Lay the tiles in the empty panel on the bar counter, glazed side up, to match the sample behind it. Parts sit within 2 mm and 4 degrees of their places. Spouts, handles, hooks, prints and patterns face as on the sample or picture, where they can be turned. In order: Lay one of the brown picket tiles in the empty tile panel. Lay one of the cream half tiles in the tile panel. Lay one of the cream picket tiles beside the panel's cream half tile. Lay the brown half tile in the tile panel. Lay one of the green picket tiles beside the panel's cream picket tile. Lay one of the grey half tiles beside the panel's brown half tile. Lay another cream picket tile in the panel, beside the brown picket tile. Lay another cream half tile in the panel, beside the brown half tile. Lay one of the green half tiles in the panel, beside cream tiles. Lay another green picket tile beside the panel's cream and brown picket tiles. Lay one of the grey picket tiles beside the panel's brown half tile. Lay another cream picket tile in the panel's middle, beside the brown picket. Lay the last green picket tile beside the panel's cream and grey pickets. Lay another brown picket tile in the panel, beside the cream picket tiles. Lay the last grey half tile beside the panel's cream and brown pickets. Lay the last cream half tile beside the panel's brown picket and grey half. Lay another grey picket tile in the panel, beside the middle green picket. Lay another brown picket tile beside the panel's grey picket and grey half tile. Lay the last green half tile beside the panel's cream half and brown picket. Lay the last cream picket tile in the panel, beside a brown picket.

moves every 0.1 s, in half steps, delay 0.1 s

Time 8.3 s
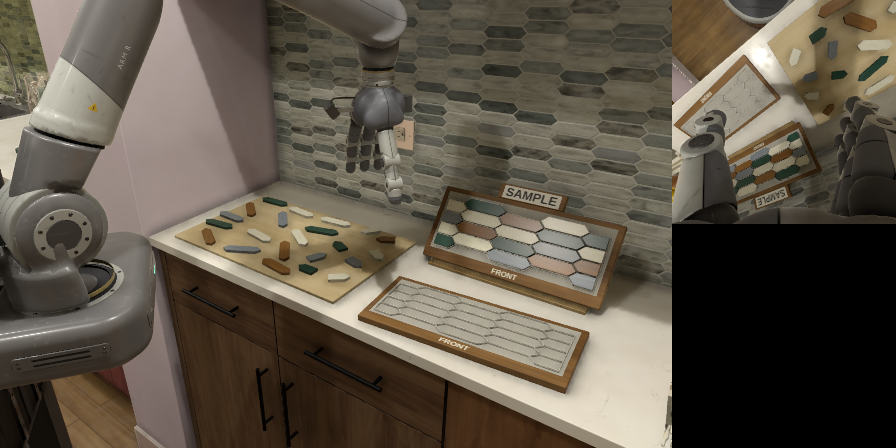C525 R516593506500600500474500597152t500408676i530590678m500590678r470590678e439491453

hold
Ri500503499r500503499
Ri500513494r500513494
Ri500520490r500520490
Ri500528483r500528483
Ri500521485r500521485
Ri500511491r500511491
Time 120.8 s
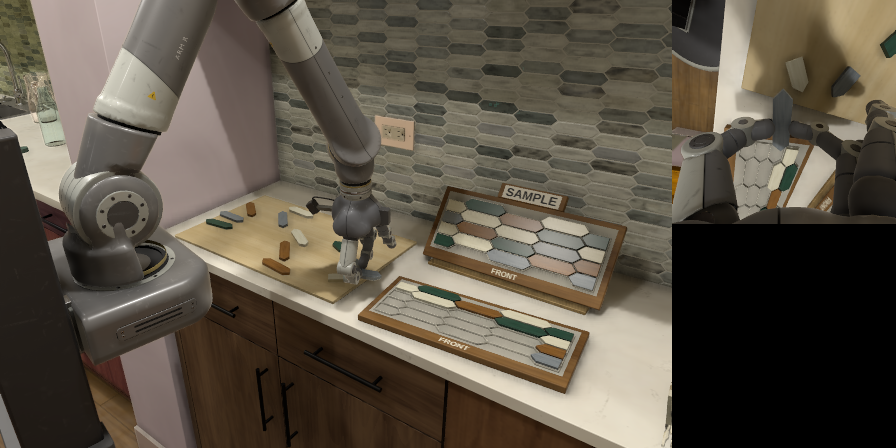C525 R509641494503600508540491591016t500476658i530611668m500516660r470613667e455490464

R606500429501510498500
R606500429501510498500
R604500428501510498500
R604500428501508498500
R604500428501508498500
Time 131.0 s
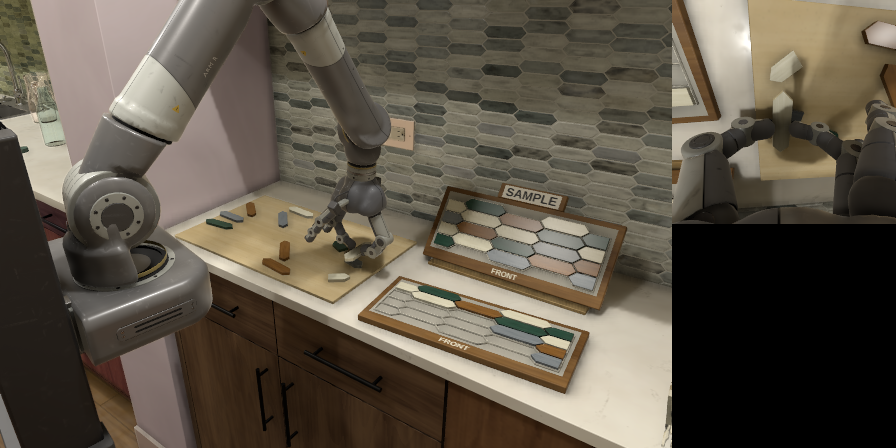C525 R508641517494600506427491568016t500476658i530610668m500516660r470611668e467497467

R581500412500568500500
R581498415502570501500
R581498415502570501500
R583500413501570498500
R581502415501568498500
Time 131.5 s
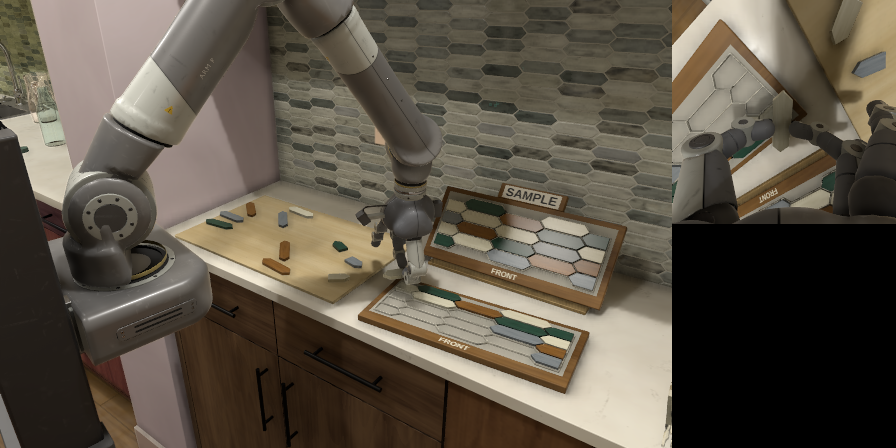C525 R530641493498599510487490599016t500476658i530611667m500516660r470610668e472498458

R580500417501568498500
R578500417501568498500
R569502426501560498500
R556506439501548498500
R541510457501528498500
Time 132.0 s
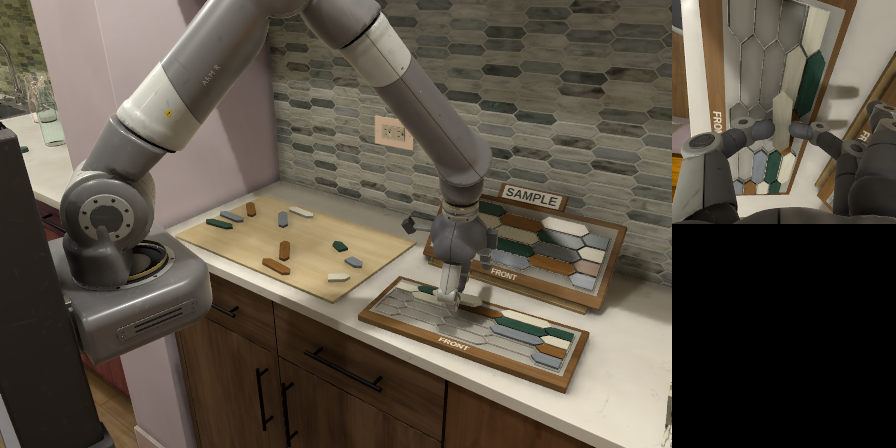C525 R552641471505599511548488587016t500476658i530611667m500516660r470610668e478502453

R527514475498510499500
R512510489498502499500
R502506497
R498504499
hold
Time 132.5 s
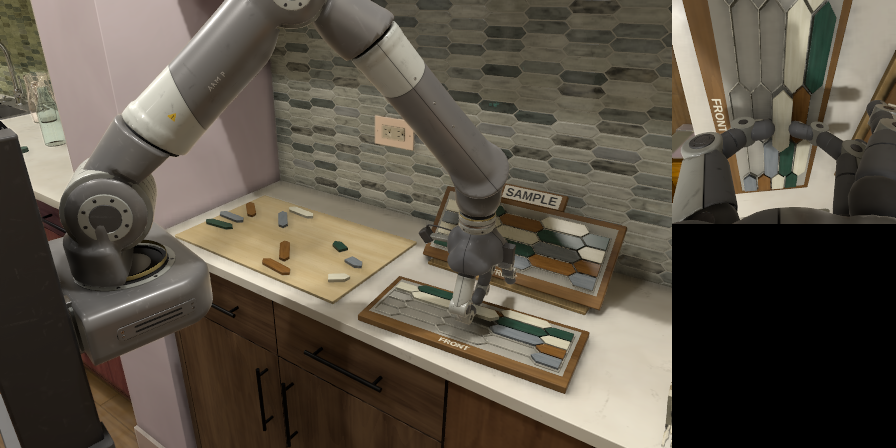C525 R557644466507599510555488583016t500476658i530611667m500516660r470610668e482505452

hold
hold
hold
hold
R499506502500502500500
R498512503
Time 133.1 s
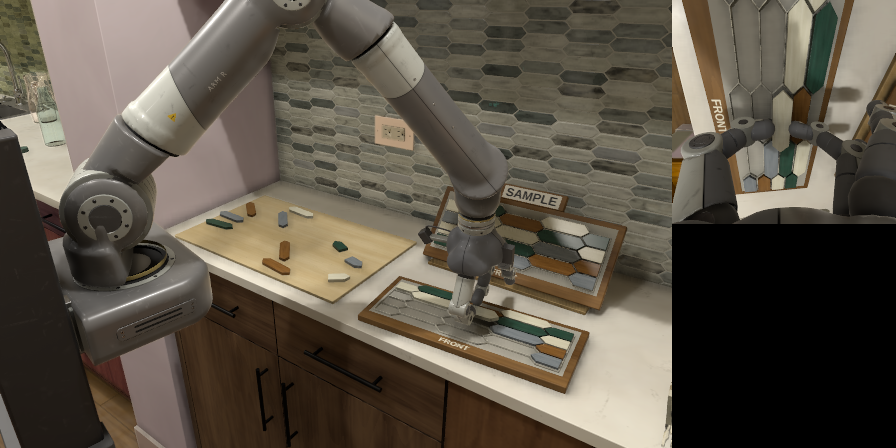C525 R557644466507599510555488583016t500476658i530611667m500516660r470610668e482506452

R499514502
R500512500
R500508500
R500504500
hold
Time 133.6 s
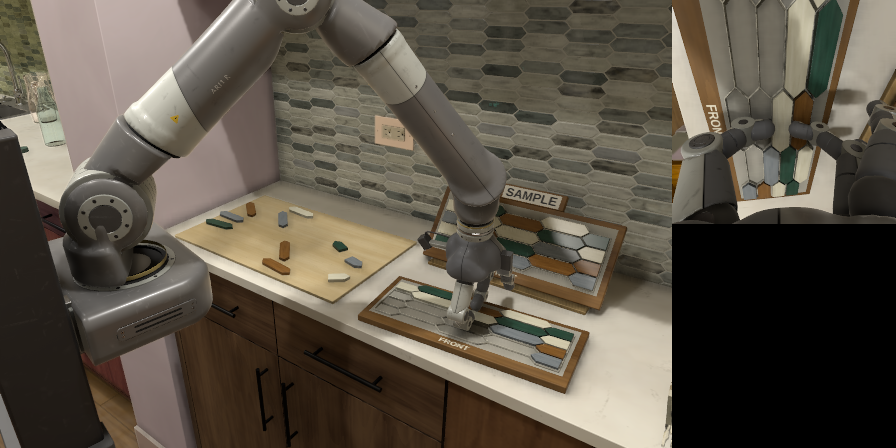C525 R556647466507599510556488582016t500476658i530611667m500516660r470610668e484507452

hold
Rt500502499i500499501m500497499
Rt500501500i500500501m500499500
Rt500499500i500500499m500501500
Rt500497500i500500499m500502500
Rt500496500i500500499m500504500
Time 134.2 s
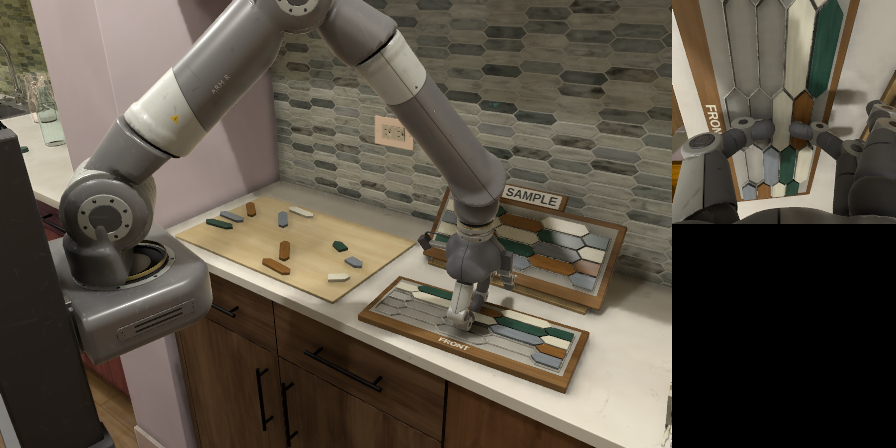C525 R556648466507599510556488582017t500476658i530610667m500516660r470610668e484507452

Rt500491501i500507496m500512500r500507495
Rt500494500i500510493r500511493
Ri500510493r500510492
Ri500507494r500508494
Ri500505496
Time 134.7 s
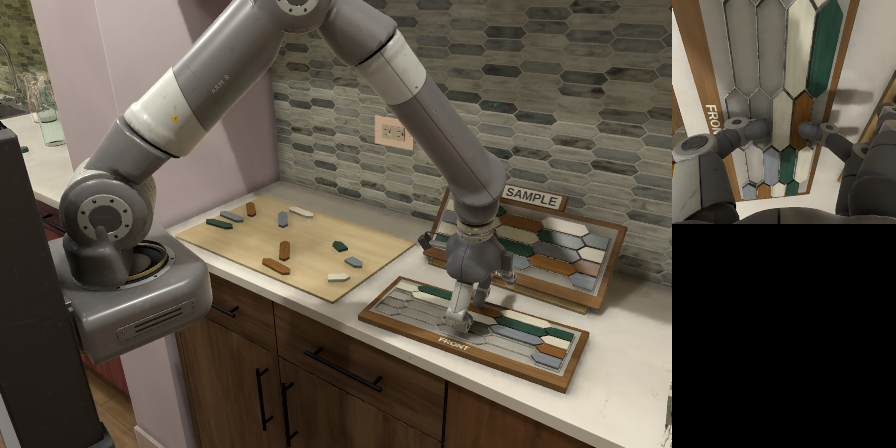C525 R556648466507599510556488582036t500469658i530621660m500528660r470620661e484507452

hold
Rr500501499
hold
R500498500
R499494502
R495488504502498501500r500502498
R487482508500492500500
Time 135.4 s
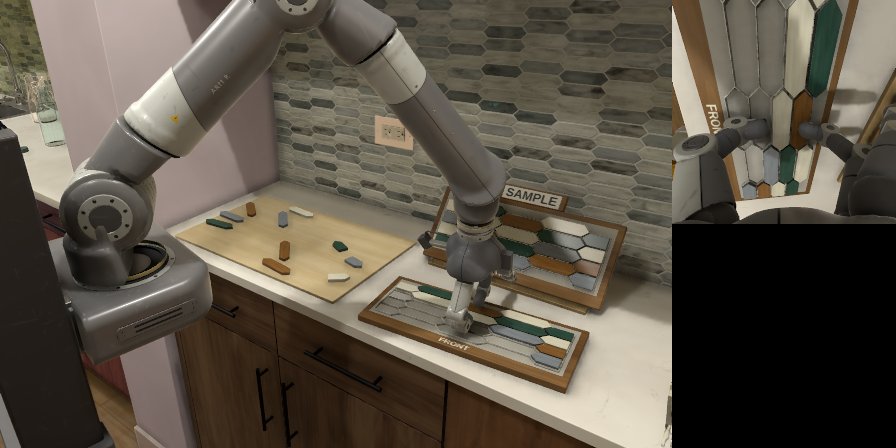C525 R556647466507599510556488582037t500468658i530625657m500529660r470623659e484507452

R469478525500478500500e476478508
R448476545500464500500r500503497
R425480561500452500500
R411486571499442502500
R405494576497436501500
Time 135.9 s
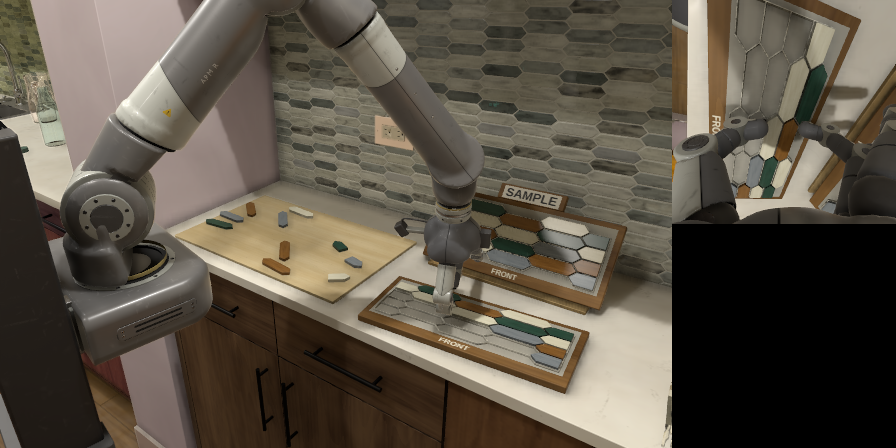C525 R545641476504599512532488594037t500468658i530625657m500529660r470622659e476500453

R402500581497434501500
R401500583499436502500
R402500581499436502500
R403500579499434502500
R400500580499434502500
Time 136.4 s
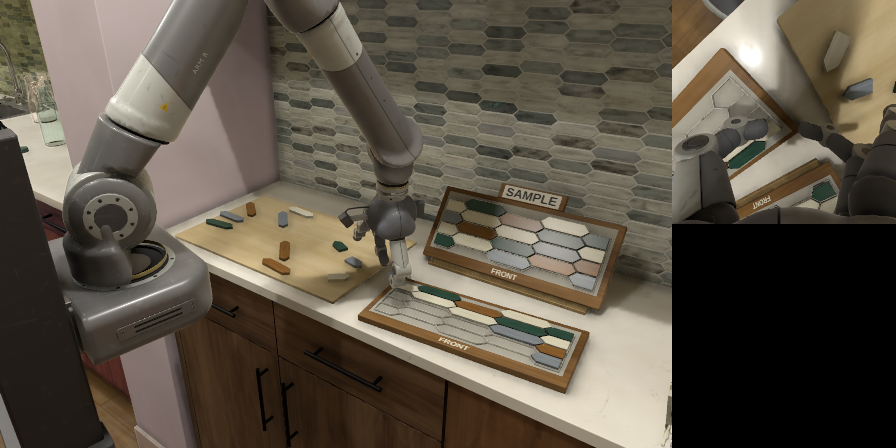C525 R518641498497599510470490595037t500468658i530625657m500529660r470622659e467495458

R400500580500436500500
R400500580500436500500
R402500581498434499500
R402500581498434499500
R401500583500436500500e477506545
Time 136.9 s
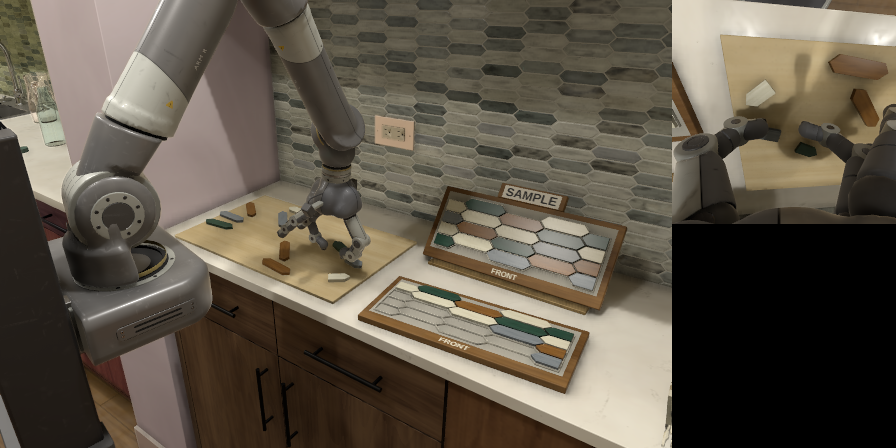C525 R490641520493600505419492558037t500468658i530625657m500529660r470622659e461494467

R400500580500436500500
R400500580500434500500
R402498581500434500500
R402498581500436500500
R400500580501436498500
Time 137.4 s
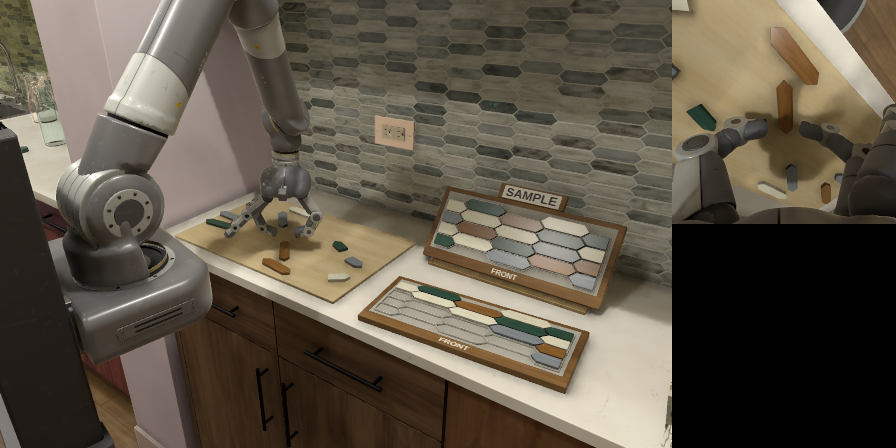C525 R462641543493600499400493497037t500468658i530625657m500529660r470622659e455497480

R400500580503436499500
R399500582503434499500
R400500580501434498500
R401502578501438498500
R415512568502446501500
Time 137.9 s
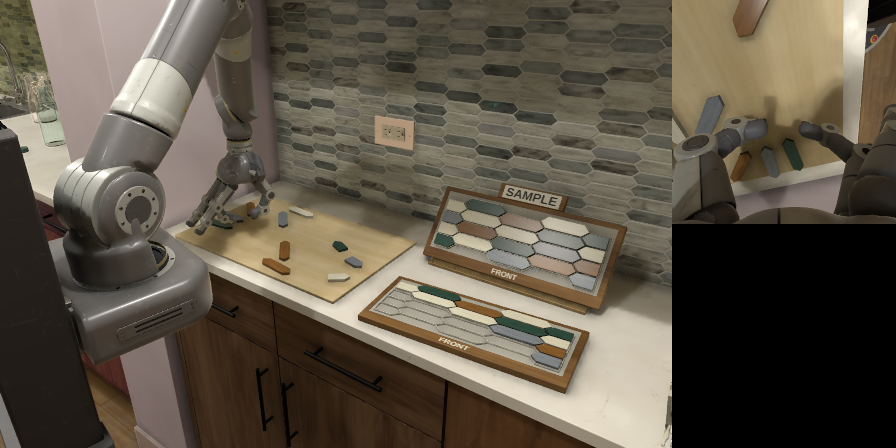C525 R434641565496600496422494438037t500468658i530625657m500529660r470622659e449505496

R433522553502456501500
R455522535503474499500e475528536
R474516521503490499500
R489508509
R499506502
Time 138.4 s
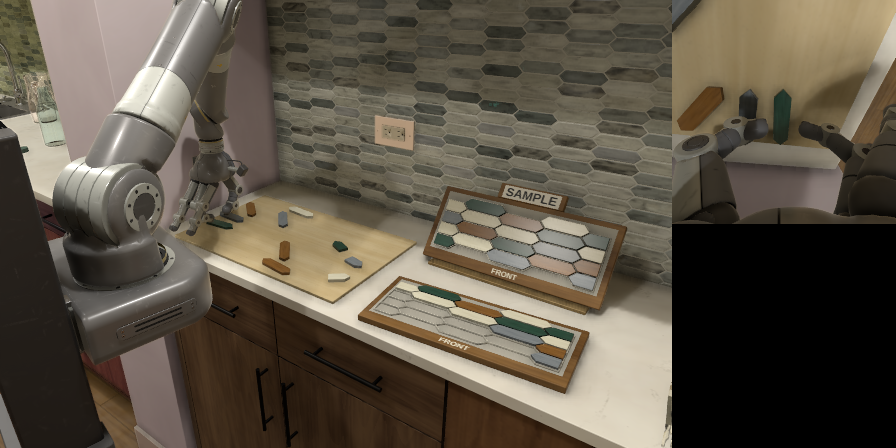C525 R417645579498600495448495415037t500468658i530625657m500529660r470622659e443515508

hold
hold
hold
hold
R503510499500502500500t500506500m500495500r500502498
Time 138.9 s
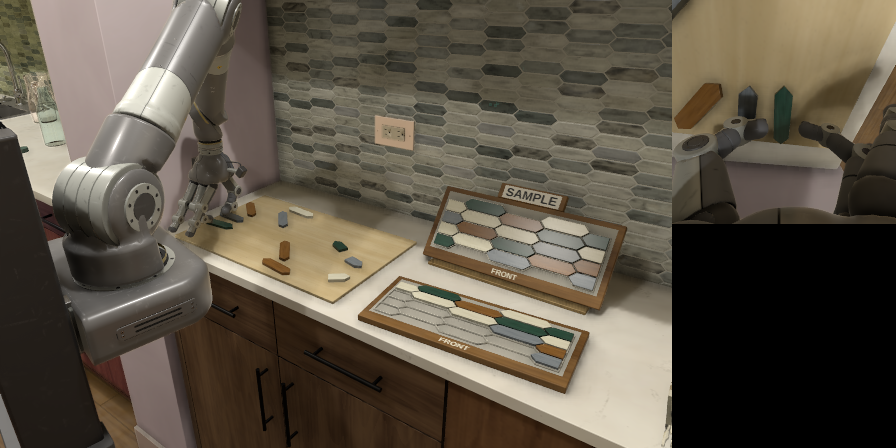C525 R417646579497600496448495415037t500468658i530625657m500529660r470622659e443515509

R502520497500504500500
R501518498m500495500
R500510500t500503500m500495500r500503497
Rt500502500m500495500
Rt500502500m500495500
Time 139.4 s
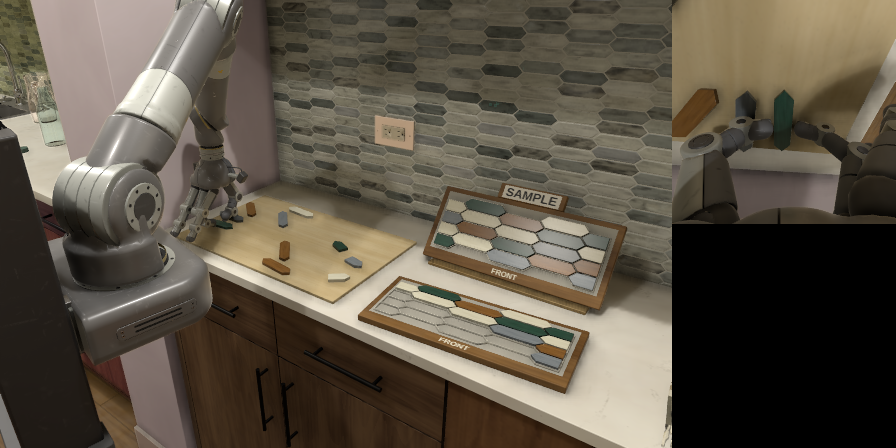C525 R417649579497600496446495416024t500474658i530625657m500522660r470621660e443517510

Rt500503500m500495500
Rt500504500m500495500
Rt500504500m500495500
Rt500501500m500498500
Rt500501499i500498502m500496498r500503498
Ri500493506r500499500
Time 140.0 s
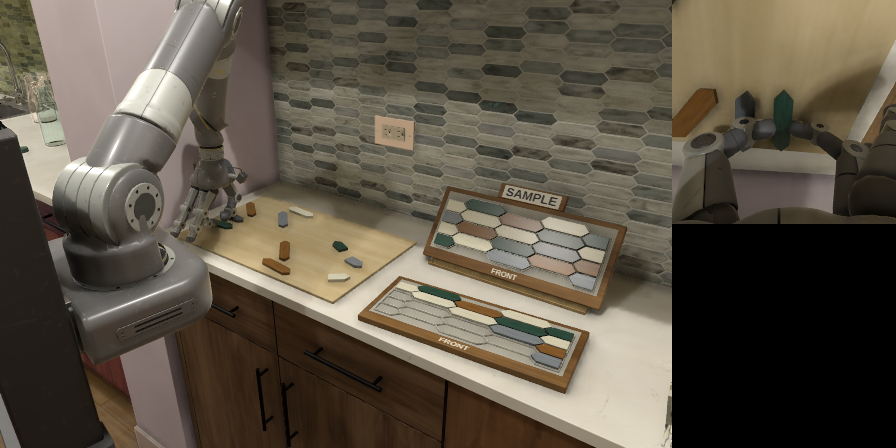C525 R417649579497600496446495416016t500477658i530625657m500517661r470621660e443517510

R500498500i500493506r500498502
R501494498i500492506m500497498r500494505
R504488498500502500500i500494505r500492506
R507480493500506500500i500494504r500496503
R522476481499516502500r500498502
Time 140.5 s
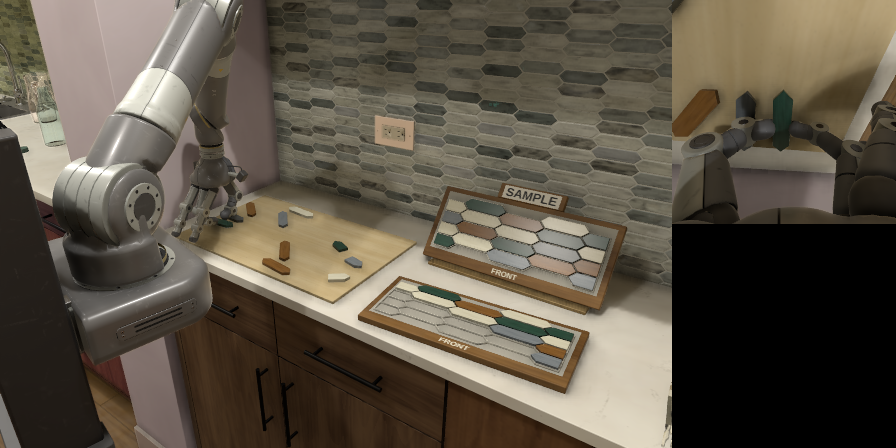C525 R417648578497600496445495417016t500477658i530615665m500516660r470614665e443516509

R540474466499526502500i500498501r500497502
R561476449500538500500i500499501r500498501
R574478437499548502500r500500499
R582484428499556502500r500499500
R589492422499560502500
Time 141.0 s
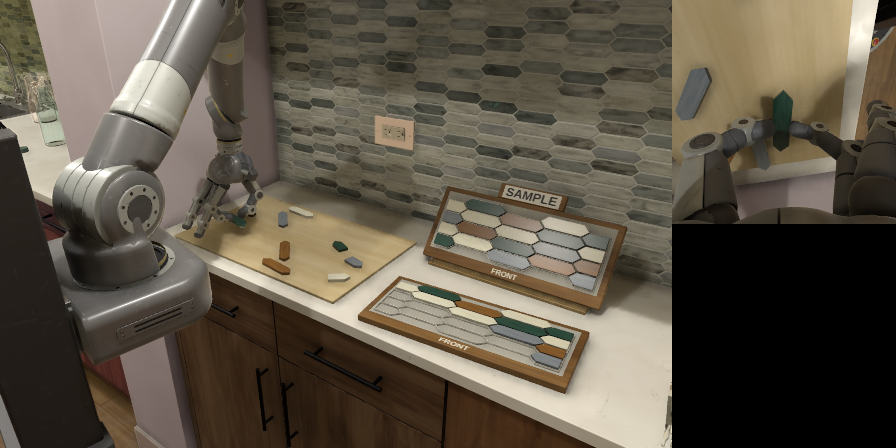C525 R432641566495600497420494441016t500477658i530611667m500516660r470613666e448506498

R591496419499560502500
R592498420497560501500
R592500420497562501500
R591500422499562502500
R590500421499560502500e512480453
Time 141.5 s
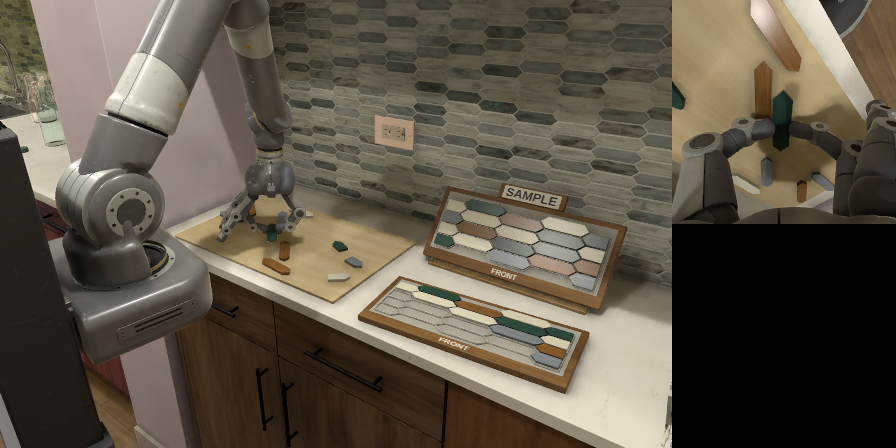C525 R458641543493600500400493497016t500477658i530611668m500516660r470611667e454497482

R591500419499560502500e510484456
R591500422499560502500
R591500422500560500500
R590500421500560500500
R589500418500562500500
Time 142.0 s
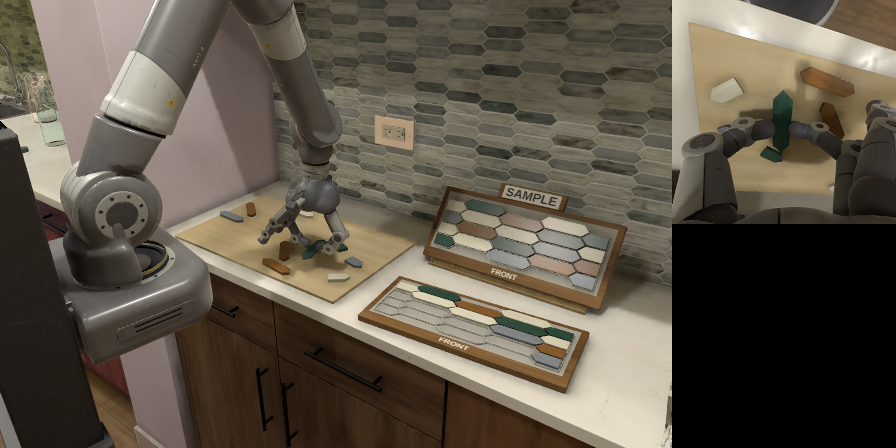C525 R483641521493600505416491553016t500477658i530611668m500516660r470611667e458493468

R590500421500562500500
R591500422500560500500
R591500422500560500500
R590500421500562500500
R590500421500560500500
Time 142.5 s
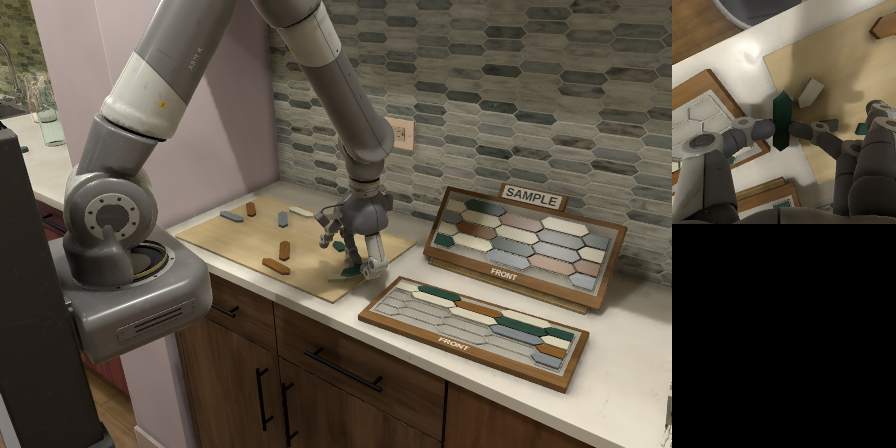C525 R509641499496599509461490592016t500477658i530611668m500516660r470611667e464493458

R590500421501560498500
R590500421501562498500
R590498421501562498500
R590500421500560500500e528518490
R587500424501558498500e529522496
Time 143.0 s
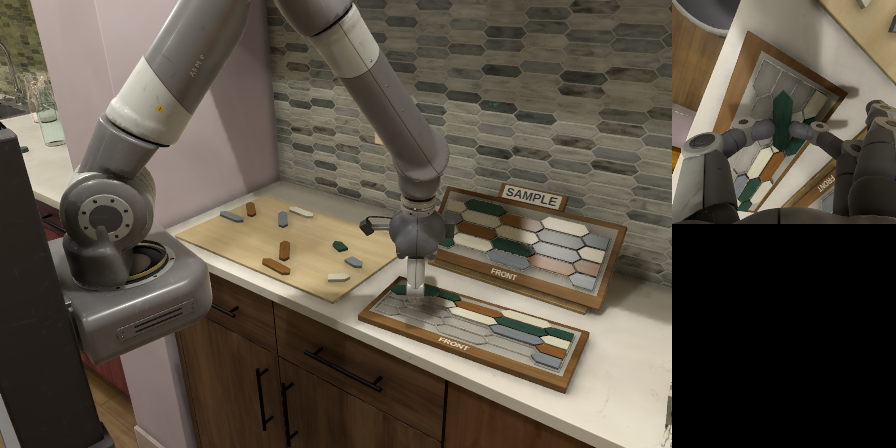C525 R534641477502599511520489597016t500477658i530611668m500516660r470611667e471496451

R576502433499552497500
R562504443499542497500
R546510461501526498500
R528516476500510500500
R513512487
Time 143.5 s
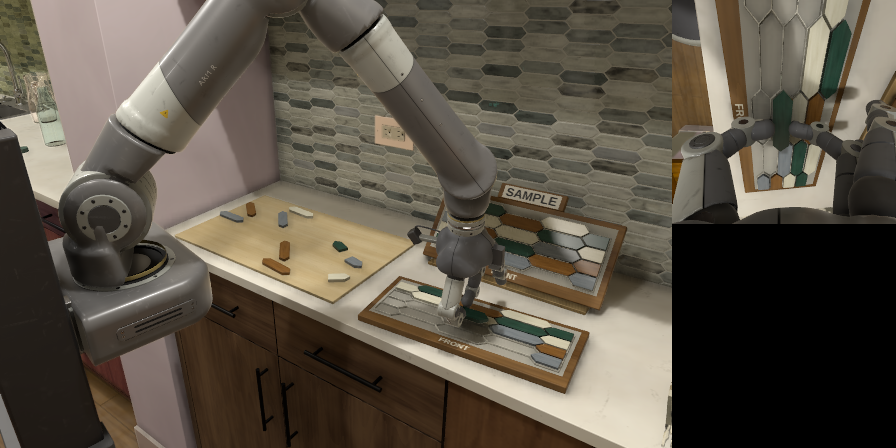C525 R552643461506599510555488582016t500477658i530611668m500516660r470611667e479502450

R504506498
R499502502
R499502502
hold
hold
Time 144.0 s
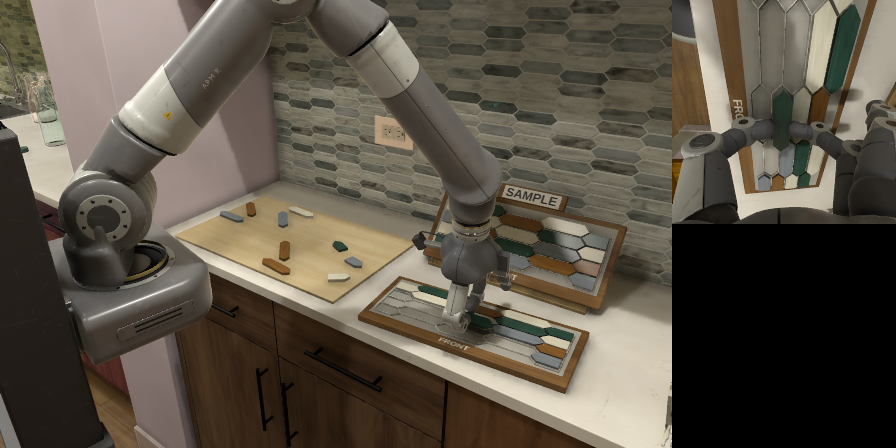C525 R553644460507599510555488582016t500477658i530611668m500516660r470611667e481504449

hold
R497506501501500498500
R497512501
R500512500
R500510500500502500500
R500508500
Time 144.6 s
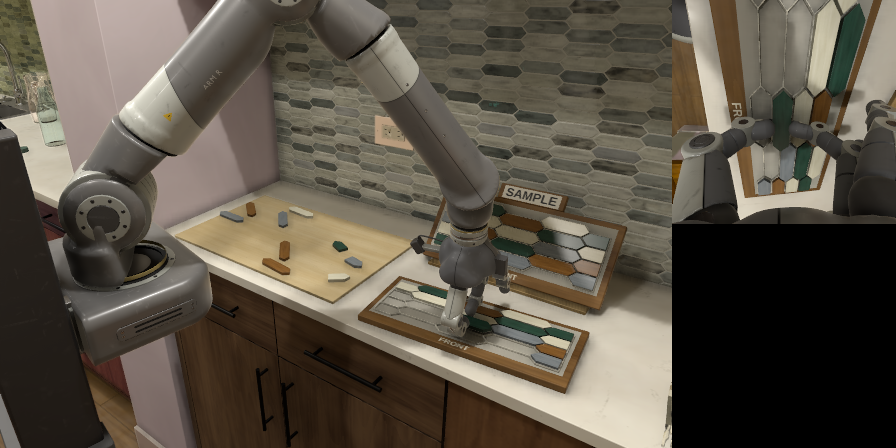C525 R553646460507599510555487582016t500477658i530611668m500516660r470611667e482504449

R500506500500500500500
hold
hold
hold
Rt500501499m500499499
